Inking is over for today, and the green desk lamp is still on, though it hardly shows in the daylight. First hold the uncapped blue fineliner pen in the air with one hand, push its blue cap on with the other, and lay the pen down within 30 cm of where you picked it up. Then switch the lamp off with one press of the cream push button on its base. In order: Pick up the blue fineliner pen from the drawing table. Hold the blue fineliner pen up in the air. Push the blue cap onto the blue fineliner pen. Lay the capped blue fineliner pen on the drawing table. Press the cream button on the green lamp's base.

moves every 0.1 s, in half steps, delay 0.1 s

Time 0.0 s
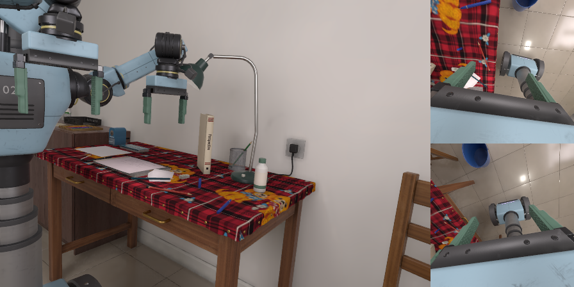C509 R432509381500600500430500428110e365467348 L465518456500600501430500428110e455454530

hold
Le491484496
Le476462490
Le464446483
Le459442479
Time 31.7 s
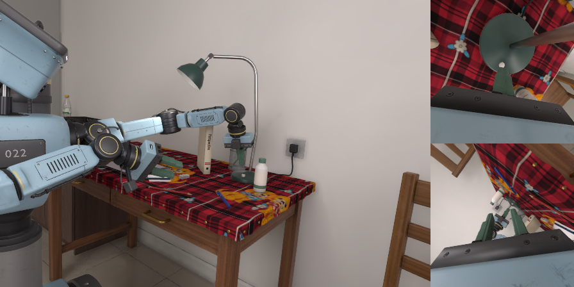C509 R477550451578531554446577534036e386551368 L534561531524595521591486461000e453524548

hold
hold
hold
L511518504
L520538508
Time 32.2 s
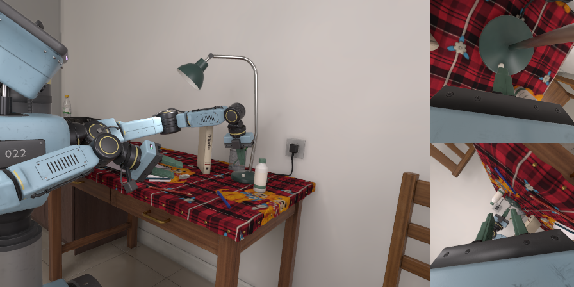C509 R477550451578531554446577534036e386551368 L534561532524595522591486460000e453524548

L522546509
L514542508
L507532503
L504520501
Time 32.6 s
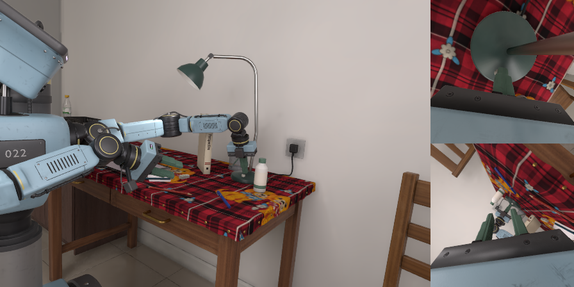C509 R477550451578531554446577534036e386551368 L538571533524595522591486460000e455527547

L502516501
L502516501
hold
hold
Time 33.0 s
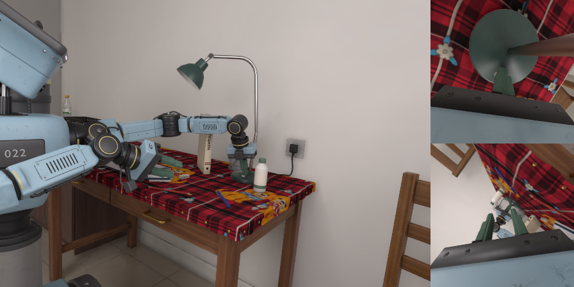C509 R477550451578531554446577534036e386551368 L538572533525595522591486460000e455527547

L498492499
L495466496501500503500
L487440490
R500498500498500499524 L477430487500500500540
L475438488500500500540
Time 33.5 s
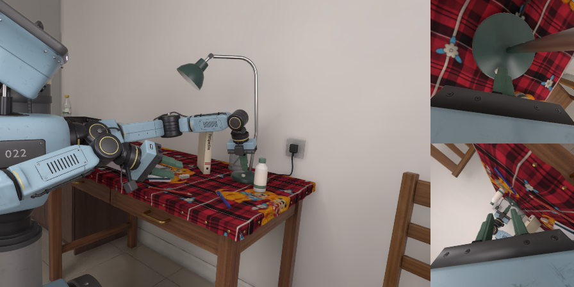C509 R477550451578531554446577534036e386551368 L537565532523595522591487460000e455528547

L478454489500500500540
L490476494500500500540
L496492499500500500531
hold
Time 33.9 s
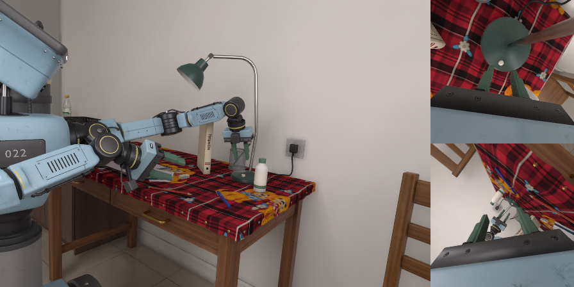C509 R477550451578532554446577533060e386550368 L532555530524595522591486460044e454526547

hold
hold
hold
hold
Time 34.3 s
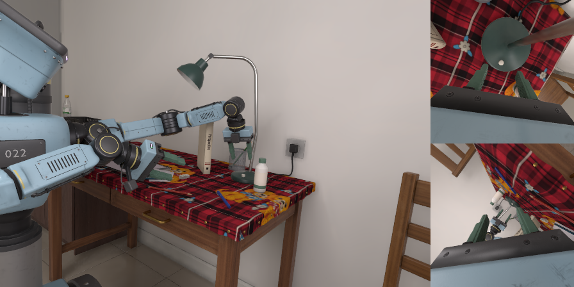C509 R477550451578532554446577533060e386550368 L532555530524595522591486460060e454526547

hold
hold
hold
hold
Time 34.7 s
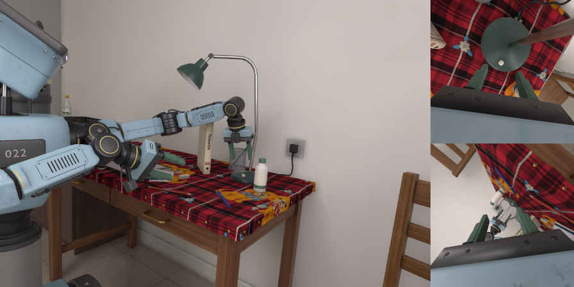C509 R477550451578532554446577533060e386550368 L532555530524595522591486460060e454526547

hold
hold
hold
hold
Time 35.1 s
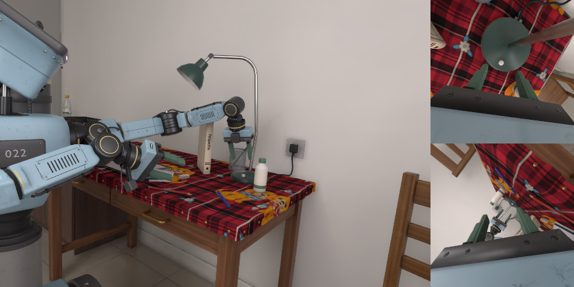C509 R477550451578532554446577533060e386550368 L532555530524595522591486460060e454526547

done
